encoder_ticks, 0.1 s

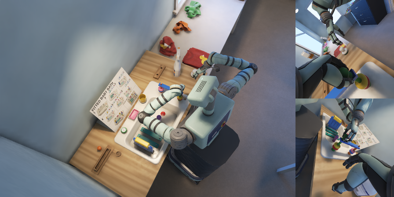R joints -14 78 36 138 133 -86 4, 300 -302 233, 0 0 -100, 50 87 0, 56, tips 13 5 105, 18 73 105, 4 73 106. L joints 76 22 -53 123 90 -99 61, 321 -102 224, 4 -1 -100, -26 97 -2, 21, tips 13 -22 105, 18 -56 105, 3 -57 105. Torso joints 231. Base. Camera -107 557 1597, 37 -29 -88, -72 -69 -8
1886,2937,2462,3616,3556,1066,2088,56,13,5,105,18,73,105,4,73,106,2916,2300,1440,3451,3076,919,2740,21,13,-22,105,18,-56,105,3,-57,105,231,0,0,2048

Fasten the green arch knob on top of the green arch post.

1886,2937,2462,3616,3556,1066,2088,56,13,5,104,18,73,105,4,73,105,2916,2300,1440,3451,3076,919,2740,35,13,-16,105,18,-63,105,3,-63,105,231,0,0,2048
